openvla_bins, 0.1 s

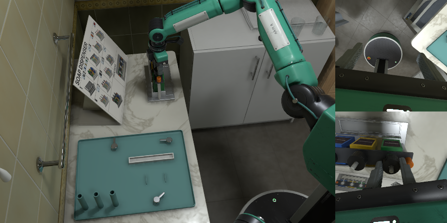R -40 -183 1411, 0 60 80, 36 74 -56, 33. L 142 357 752, 0 61 79, -56 -65 50, 110. Base. Camera 1175, 0 -61 -79

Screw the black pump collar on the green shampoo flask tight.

128 128 128 128 129 128 109 128 128 128 128 128 128 255 128 128 128
